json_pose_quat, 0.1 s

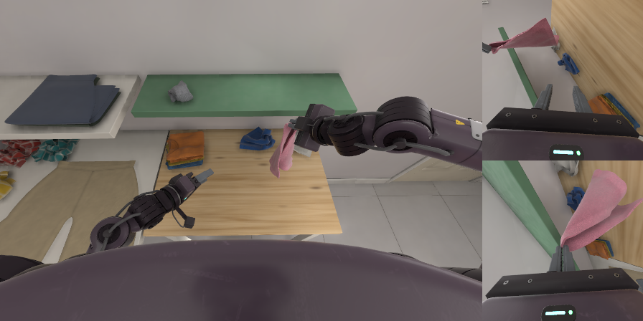R 504 -162 399, 74 27 -62, -68 32 -66, 2. L 390 117 271, 70 -54 -47, -12 56 -82, 40. Base. Head 0 58. Camera 122 -1 801, 53 0 -85, 0 -100 0
{"right": {"position": [0.504, -0.162, 0.399], "rotation": [0.413, -0.565, 0.701, -0.140], "gripper": 0.002}, "left": {"position": [0.390, 0.117, 0.271], "rotation": [0.312, -0.225, 0.826, -0.412], "gripper": 0.040}, "base": [0.000, 0.000, 0.000], "head": [-0.001, 1.013]}

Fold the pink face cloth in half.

{"right": {"position": [0.508, -0.151, 0.401], "rotation": [0.413, -0.550, 0.711, -0.144], "gripper": 0.001}, "left": {"position": [0.388, 0.115, 0.261], "rotation": [0.347, -0.176, 0.832, -0.395]}}
